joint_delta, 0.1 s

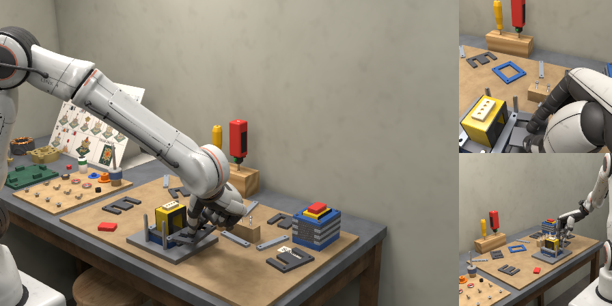R joints 50 14 115 35 70 -90, 490 -215 884, -1 50 -86, 100 -3 -3, 0, tips 19 52 177, 24 78 179, 9 64 89, -15 60 80, -31 59 73. Torso joints 407. Base. Camera -415 -1049 1496, 73 59 -33, 62 -78 -2

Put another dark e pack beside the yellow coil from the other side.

R492465548545436568500t504520493i502481492m500500500r500501499l501500500 B500500500
